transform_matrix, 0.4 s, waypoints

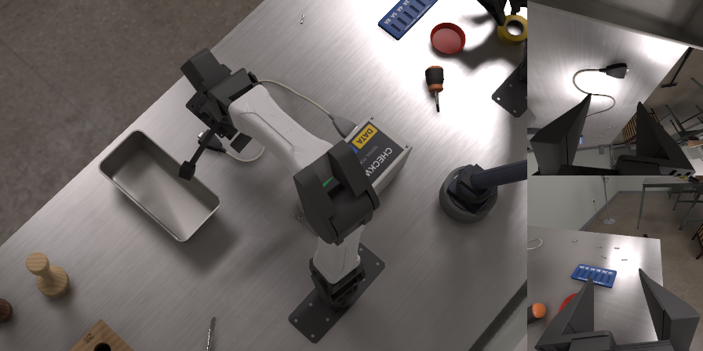R 275 -332 115, 87 27 -40, 35 -93 13, 75. L 413 241 91, 23 -30 -92, 97 6 23, 75. Camera -68 679 1558, 23 -27 -93, -74 -68 2
right matrix: 0.339 0.348 0.874 0.275 0.250 -0.929 0.273 -0.332 0.907 0.126 -0.402 0.115; gripper: 0.075
left matrix: 0.015 0.972 0.234 0.413 0.952 0.058 -0.300 0.241 -0.305 0.228 -0.925 0.091; gripper: 0.075

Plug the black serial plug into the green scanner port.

left matrix: 0.426 0.905 0.024 0.420 0.897 -0.418 -0.143 0.233 -0.119 0.082 -0.990 0.061
